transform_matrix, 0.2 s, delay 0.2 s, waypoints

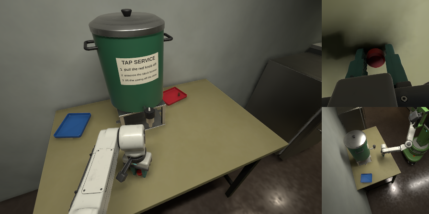R 821 147 16, 0 0 -100, -56 -83 0, 31. Base. Head -20 40. Camera 522 166 604, 72 -26 -64, -34 -94 0
matrix: 0.830 -0.558 -0.003 0.821 -0.558 -0.830 0.000 0.147 -0.002 0.002 -1.000 0.016; gripper: 0.031
base: 0.000 0.000 0.000
head: -0.350 0.700

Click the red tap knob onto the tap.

matrix: 0.822 -0.570 -0.002 0.821 -0.570 -0.822 0.001 0.147 -0.002 0.000 -1.000 0.020; gripper: 0.016
